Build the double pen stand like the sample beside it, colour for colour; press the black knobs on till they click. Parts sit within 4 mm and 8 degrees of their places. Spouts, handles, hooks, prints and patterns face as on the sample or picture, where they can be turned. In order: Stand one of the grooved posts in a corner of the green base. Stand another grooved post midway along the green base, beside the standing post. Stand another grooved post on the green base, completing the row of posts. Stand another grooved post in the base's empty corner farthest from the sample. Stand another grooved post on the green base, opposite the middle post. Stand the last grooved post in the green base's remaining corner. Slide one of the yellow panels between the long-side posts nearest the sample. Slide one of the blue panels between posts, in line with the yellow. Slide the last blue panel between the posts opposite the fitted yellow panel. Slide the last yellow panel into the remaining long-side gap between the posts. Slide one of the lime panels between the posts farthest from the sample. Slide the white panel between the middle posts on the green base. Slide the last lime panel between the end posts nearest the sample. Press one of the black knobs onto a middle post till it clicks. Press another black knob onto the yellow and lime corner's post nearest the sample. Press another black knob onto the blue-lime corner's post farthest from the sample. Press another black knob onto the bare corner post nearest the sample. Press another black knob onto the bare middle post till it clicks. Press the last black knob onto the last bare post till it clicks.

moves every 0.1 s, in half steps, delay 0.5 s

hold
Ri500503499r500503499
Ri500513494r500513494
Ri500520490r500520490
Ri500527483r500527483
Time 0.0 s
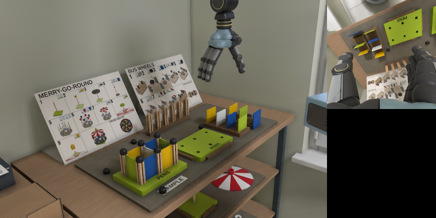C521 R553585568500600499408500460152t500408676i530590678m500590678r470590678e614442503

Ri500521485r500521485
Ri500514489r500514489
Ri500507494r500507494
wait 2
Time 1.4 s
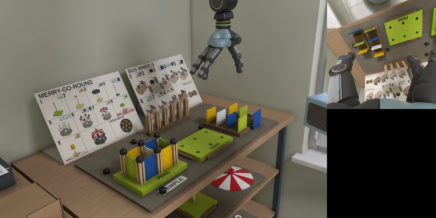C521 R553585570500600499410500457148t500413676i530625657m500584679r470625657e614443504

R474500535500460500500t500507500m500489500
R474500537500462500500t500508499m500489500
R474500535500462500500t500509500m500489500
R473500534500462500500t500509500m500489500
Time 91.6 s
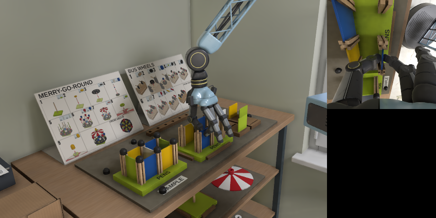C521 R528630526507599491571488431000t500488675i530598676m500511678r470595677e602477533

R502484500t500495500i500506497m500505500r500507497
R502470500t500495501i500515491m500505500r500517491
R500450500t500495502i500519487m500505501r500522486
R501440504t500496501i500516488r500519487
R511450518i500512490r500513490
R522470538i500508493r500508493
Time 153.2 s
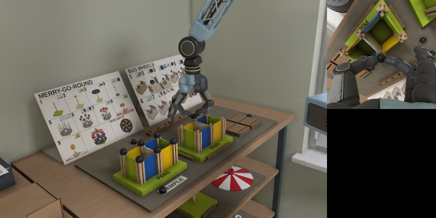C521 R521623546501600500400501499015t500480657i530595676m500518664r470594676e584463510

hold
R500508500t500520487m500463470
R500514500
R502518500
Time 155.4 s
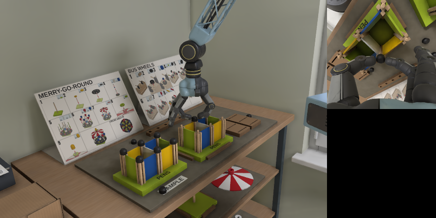C521 R521626546500600500400500499025t500473658i530597676m500521661r470597675e583465511

R394502479500516500500r500503497
R387508477500518500500
R389522478500518500500
R396540481502516501500
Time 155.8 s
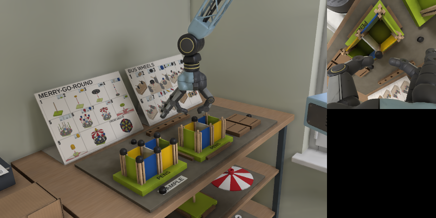C521 R518619546500600500400500500037t500469658i530620661m500529660r470619662e584462508

R411566483502514501500r500501500
R426582484500512502500
R448588490500508502500
R466576494500504502500
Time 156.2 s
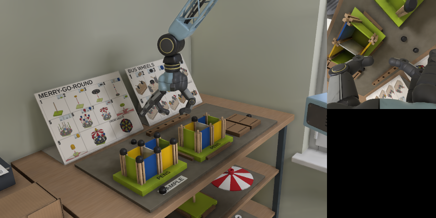C521 R498619542500600499401500512037t500469658i530624657m500529660r470624657e572469505

R483552496
R494530500r500502498
R500514500
R500504502500502502500
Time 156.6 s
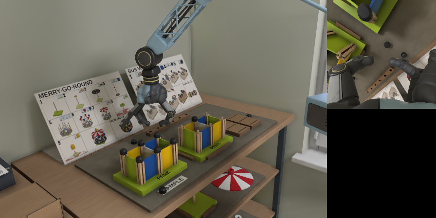C521 R479630538501600499403501522037t500469658i530624657m500529660r470625656e558485502

hold
hold
hold
R501514498t500503500m500498500r500502498
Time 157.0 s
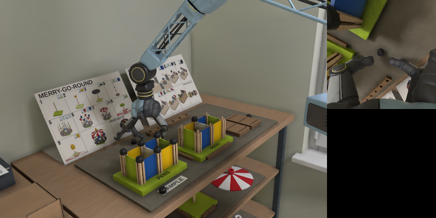C521 R474643538501600499403501524037t500469658i530624657m500529660r470623659e552495503

R501528496t500505500m500495500
R501536496t500505500
R500532500t500504500m500495500
R500522500t500503500m500495500
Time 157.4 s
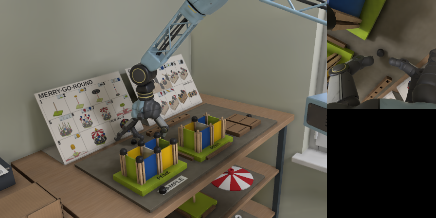C521 R474643538500600500403500525037t500469658i530624657m500529660r470623659e552496503

R500512500m500495500
R502506500t500503499m500495500
Rt500504499m500495500
Rt500504500m500495500
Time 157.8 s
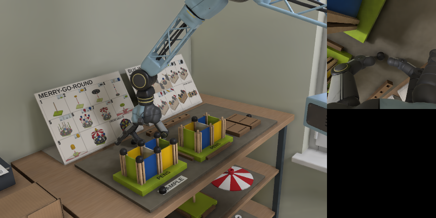C521 R474648537500600500403500525029t500473658i530624657m500525660r470622659e551499503

R500500500t500504500m500495500
Rt500506496i500497502m500488493r500501499
Rt500514491i500493506m500476484r500498502
R500500500t500521486i500492506m500467475r500494505
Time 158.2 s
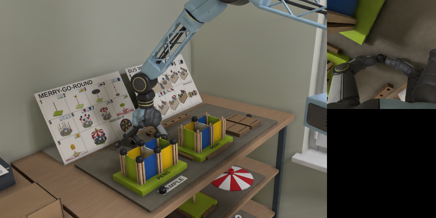C521 R474651537500600500403500525020t500476658i530624657m500519660r470622659e550501503

R500486500i500492506m500468476r500492506
R500468500t500523486i500492506m500466476r500492506
R502438500i500492505r500494504
R506414499t500524484i500492505r500498501
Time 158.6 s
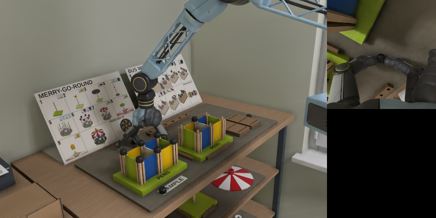C521 R474651537500600500403500525017t500477658i530622659m500517661r470621660e550501503

R518402498i500492505
R534404496i500492505r500503498
R556416492i500492504
R576430489i500491504r500504497
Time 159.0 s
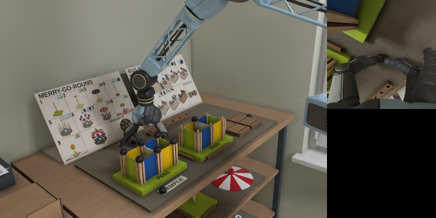C521 R474647537500600500403500525016t500477659i530612666m500516660r470609669e551499503

R588452488
R592470487
R586488489
R572496490
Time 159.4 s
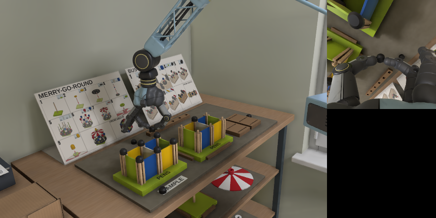C521 R479628537499600500403499525016t500477660i530603672m500516660r470604673e557484501

R552500493
R534500496
R518500498
R506500500t500524483i500499501m500468477
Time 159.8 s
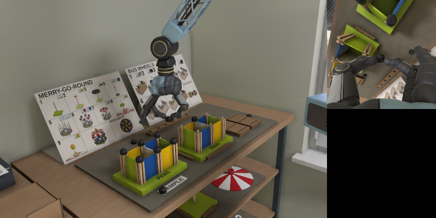C521 R497619534499600500403499525016t500477660i530595675m500516660r470602674e569468499

R502504500
R500508500
R500506500
hold
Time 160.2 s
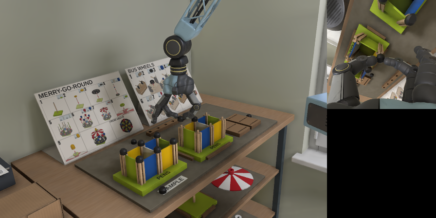C521 R506619532500600500403500525016t500477660i530595675m500516660r470602674e574462498

R500500500
hold
R500502500
hold
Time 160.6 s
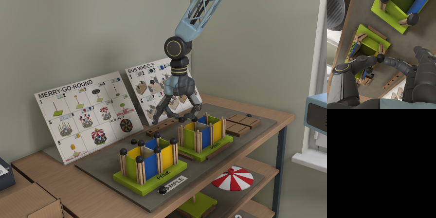C521 R507619532500600500403500525016t500477660i530594676m500516660r470602674e574462499

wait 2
R500508500
R500516500m500468478
R500520500
R500516500
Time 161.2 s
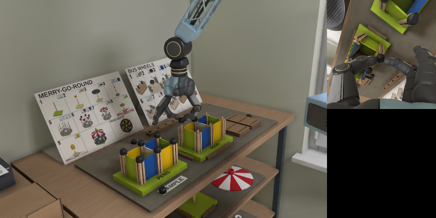C521 R507620532500600500403500525016t500477660i530594676m500516660r470602674e574462499

R502512500
R500508500
hold
R500502500
hold
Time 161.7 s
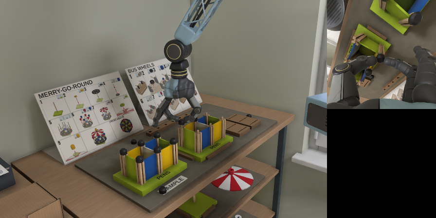C521 R507623532500600500403500525016t500477660i530594676m500516660r470602674e573464499

hold
R501506498
R501514498t500525482m500468479
R501518498
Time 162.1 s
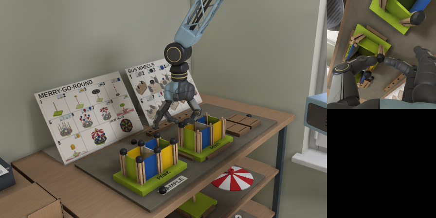C521 R507625532500600500403500525016t500477660i530594676m500516660r470602674e572465500

R502522500
R500522500t500523486m500466475
hold
hold
R502512500t500512494m500480489r500503498
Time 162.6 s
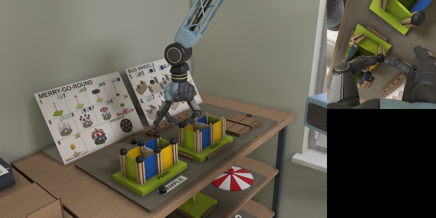C521 R507625532500600500403500525016t500477659i530594676m500516660r470602674e572466500

R502504500t500501500m500499500r500501500
R502502500t500499500m500500501
Rm500501500r500501499
Rt500499499m500502500
